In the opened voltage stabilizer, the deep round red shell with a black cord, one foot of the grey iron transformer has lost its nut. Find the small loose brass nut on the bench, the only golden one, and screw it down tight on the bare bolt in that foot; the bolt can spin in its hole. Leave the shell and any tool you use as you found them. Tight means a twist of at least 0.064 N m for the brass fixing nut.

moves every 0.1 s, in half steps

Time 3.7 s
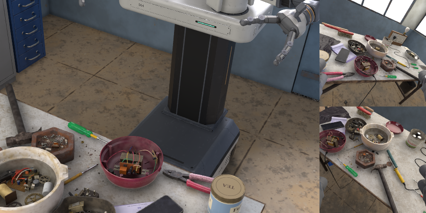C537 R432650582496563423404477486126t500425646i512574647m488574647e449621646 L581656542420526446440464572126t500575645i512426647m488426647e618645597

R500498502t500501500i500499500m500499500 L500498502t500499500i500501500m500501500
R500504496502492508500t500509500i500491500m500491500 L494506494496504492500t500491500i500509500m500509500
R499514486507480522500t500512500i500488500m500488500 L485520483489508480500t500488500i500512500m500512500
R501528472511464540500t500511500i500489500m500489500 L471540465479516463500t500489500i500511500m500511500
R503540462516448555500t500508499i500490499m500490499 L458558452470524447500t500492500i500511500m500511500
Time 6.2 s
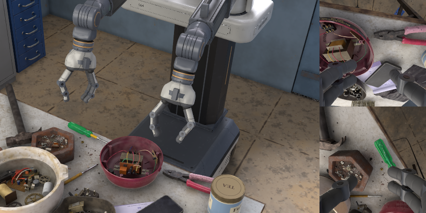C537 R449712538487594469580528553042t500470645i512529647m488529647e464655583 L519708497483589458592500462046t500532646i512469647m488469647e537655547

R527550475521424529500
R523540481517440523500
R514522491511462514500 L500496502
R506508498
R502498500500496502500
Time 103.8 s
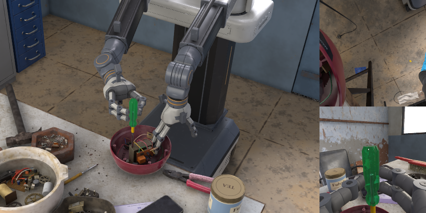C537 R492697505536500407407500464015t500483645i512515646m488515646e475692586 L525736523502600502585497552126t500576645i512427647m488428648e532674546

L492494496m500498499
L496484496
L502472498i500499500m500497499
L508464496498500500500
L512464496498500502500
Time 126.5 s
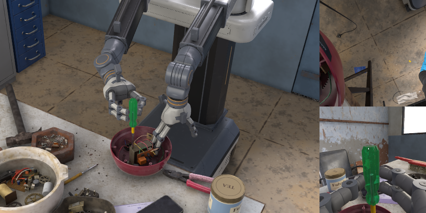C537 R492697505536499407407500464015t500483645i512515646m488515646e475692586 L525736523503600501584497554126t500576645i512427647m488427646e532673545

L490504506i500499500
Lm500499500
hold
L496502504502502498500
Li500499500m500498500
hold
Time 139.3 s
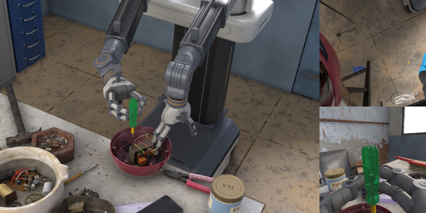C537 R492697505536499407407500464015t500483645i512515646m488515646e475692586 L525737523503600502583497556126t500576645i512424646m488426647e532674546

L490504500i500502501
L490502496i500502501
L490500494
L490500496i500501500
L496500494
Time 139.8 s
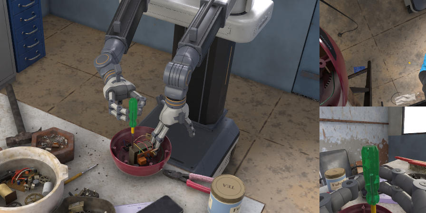C537 R492697505536499407407500464015t500483645i512515646m488515646e475692586 L524736522502600501583497556126t500576645i512428647m488428648e531674545

L502502494i500499499m500498499
L506502496
L506504502m500498499
L506502506i500499500
L506500506
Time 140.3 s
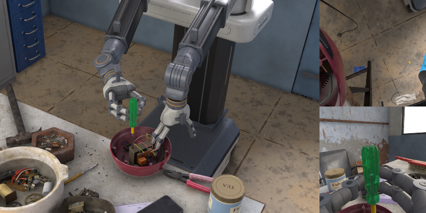C537 R492697505536499407407500464015t500483645i512515646m488515646e475692586 L525737522502600502583497556126t500575645i512424646m488424646e532674545

L508500502
L510500500
L506498504i500503501
L498494510i500504501m500502500
L490498512
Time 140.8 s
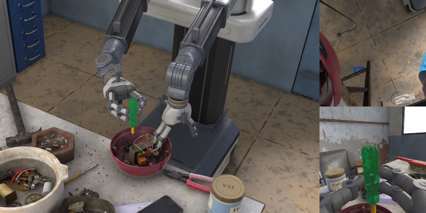C537 R492697505536499407407500464015t500483645i512515646m488515646e475692586 L526736523503600502583497556126t500576645i512426646m488426646e533674546

L488502508i500503501
L490504500
L492500494i500501501m500500501
L492498494
L494492496
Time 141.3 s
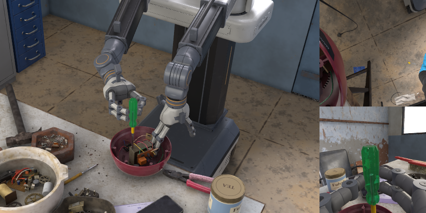C537 R492697505536499407407500464015t500483645i512515646m488515646e475692586 L524736522502600502583497556126t500576645i512429648m488427647e532674545

L500480498500502500500i500498499
L506468496i500497499
L512462496
L510464496498500502500
L506476498
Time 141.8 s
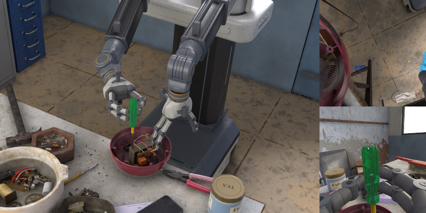C537 R492697505536499407407500464015t500483645i512515646m488515646e475692586 L526729521501600501583498556126t500575645i512426647m488426647e533668545

L504488500
hold
hold
hold
R498480502
R496462508502500502500 L502498502
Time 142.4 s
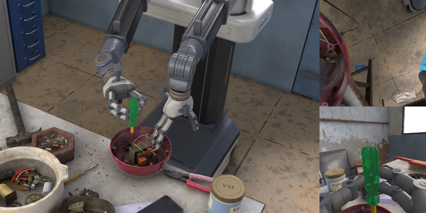C537 R491695505536500407407500464015t500483645i512515646m488515646e475691586 L526729521501600501583498556126t500575645i512426647m488426647e534667545

R488452542 L512496510
R477462581502500502500 L527492517
R468470605 L533492521
R466472605500498498500 L529496519
R458480602500498496500 L521498513
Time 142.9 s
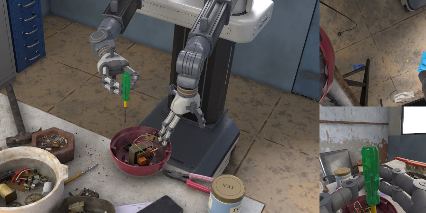C537 R485687526537501407407500463015t500483645i512515646m488515646e471683604 L532728525501600501583499556126t500575645i512426647m488424646e538666548

R450488596500498494500 L514498507
R441502594504498490500 L510498508
R439514590507498486500 L508498510
R441524590509498482500 L506498512m500504501
R445528590511496480500 L506498510m500505501
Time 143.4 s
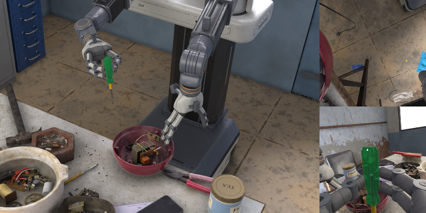C537 R470691549538502408408513462015t500483645i512515646m488515646e460683625 L534728526501600501583499556126t500575645i512425646m488424646e541667550

R449532592513496475500 L506498510
R453536594515496471500 L506496508i500502500m500505502
R460536596517496463500 L504496506m500505502
R466538595520496457500 L500494502m500505502
R474542595528496443500 L488486496m500505502
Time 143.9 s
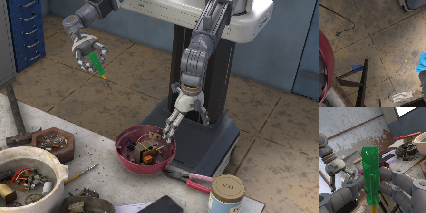C537 R460700572542503409418545464015t500483645i512515646m488515646e450690644 L534728527501600501583498556126t500576645i512427646m488426646e541666551

R481542591535496427500 L476476489i500500501
R489536580541498414500 L467470485i500499500m500501500
R493530568545498408500 L471468485m500498499
R498526556547498406500 L482478491500500500500m500497499
R500522548549498406500
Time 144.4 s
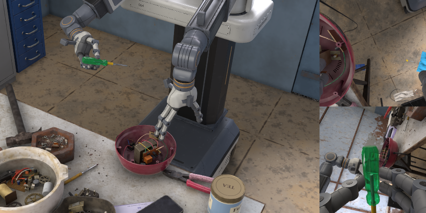C537 R457709590546502411476596490015t500483645i512515646m488515646e447697659 L528722524502600501583498556126t500575645i512426647m488427647e536662548

R502518542549500406500 Lm500498500
R503514538549500406500
R505514532549500406500
R505514528549498406500
R507514526549498408500
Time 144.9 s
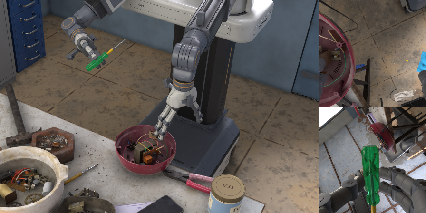C537 R458714598548501412553580530015t500483645i512515646m488515646e446701665 L528722524502600501583498556126t500575645i512426646m488426647e536662547

R509514524549498408500
R511512520551500408500
R511512516551500410500
R508510512541498426500
R506506508530498445500
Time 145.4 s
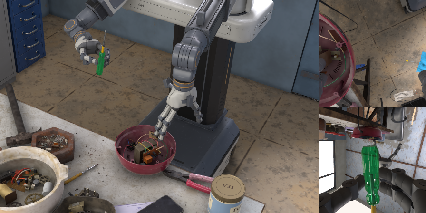C537 R460717602549500413587510549015t500483645i512515646m488515646e448704668 L528722524502600501583498556126t500575645i512426646m488426647e536662547

R504502504517498469500
Ri500485494m500483493
hold
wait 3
R502498500
hold
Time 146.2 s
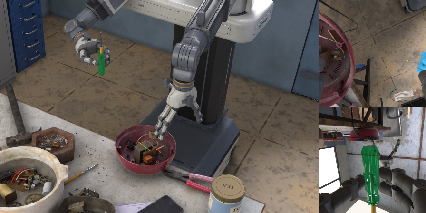C537 R461718602550500413587500550015t500483645i512515646m488515646e448704668 L528722524502600501583498556126t500575645i512426646m488426647e536662547

hold
hold
L496492498498482502500
L492486496496460504500
R500498502 L486482493494432506500
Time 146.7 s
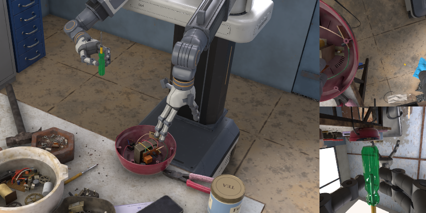C537 R461718602550500413587500550015t500483645i512515646m488515646e448704668 L527721523500600500572500569126t500575645i512426646m488426647e536661548

L480484491492414508500
L478488489492404510500
L478490491494404512500
L480492491497402514500
L478494491497402516500
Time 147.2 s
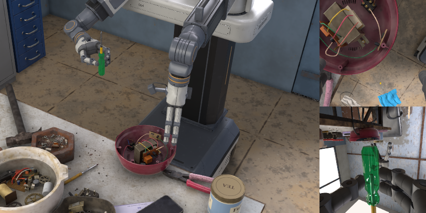C537 R461718602550500413587500550015t500483645i512515646m488515646e448705668 L521719520494599492498508600126t500575645i512426646m488426647e534659549

L478494489499402518500
L478494491501404520500
L480494491501404520500
L480494491501406520500
L482492493503422518500
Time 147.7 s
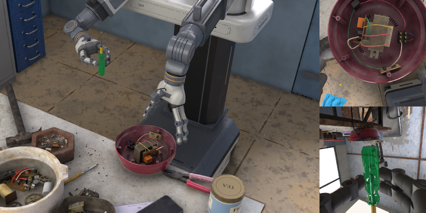C537 R461718602550500413587500550015t500483645i512515646m488515646e448705668 L516718517487598484425501566126t500575645i512426646m488426647e533659551

L486492495503444516500
L494494498500470510500
L498496502500488504500
hold
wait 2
Lt500501499i500498499m500499499
